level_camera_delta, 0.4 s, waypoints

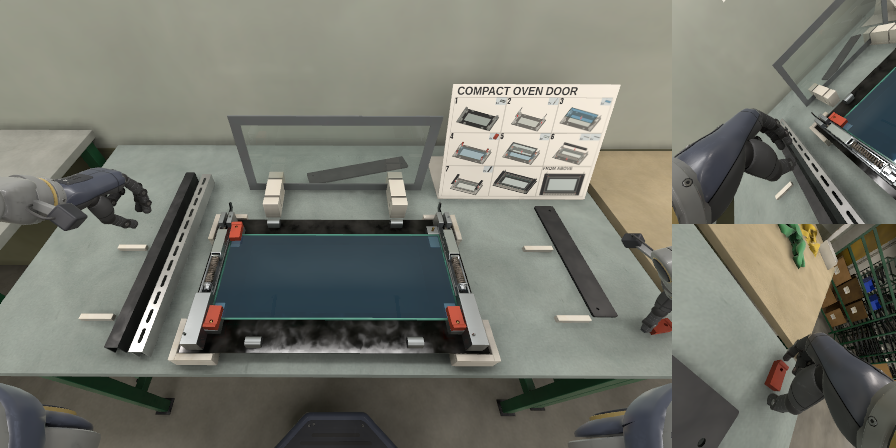R 678 613 225, 4 97 -26, 99 0 15, 39, tips 15 10 124, 15 84 126, 6 44 75, -10 40 66, -22 39 60. L -372 424 361, 5 98 17, -25 18 -95, 17, tips 15 -31 125, 23 -63 125, 6 -63 126, -10 -40 66, -21 -40 59. Base. Head 0 51. Camera 1454, 0 78 62, 100 0 0

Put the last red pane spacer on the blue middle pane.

R500509500500500500493t500504500i500493500m500500500r500500500l500500500 L500500500500500500499t500501500i500500500m500500500r500500499l500500499 B500500500
